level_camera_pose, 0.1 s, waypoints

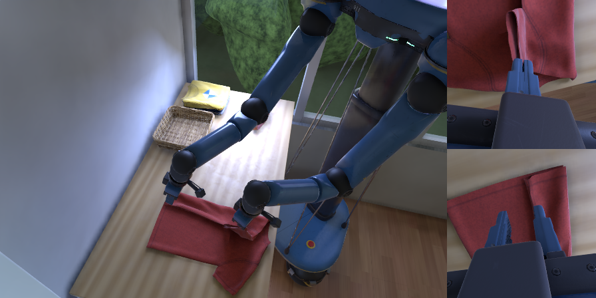R -157 926 584, -27 96 7, 32 2 95, 32. L 91 921 478, -10 99 11, 65 -2 76, 1. Base. Camera 1036, 2 75 66, 100 -3 0
R461732396473596507532502595032 L523730370490599511565498576001 B500500500

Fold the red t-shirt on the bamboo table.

R461732396472596507532503595032 L527730380477595519556498583000
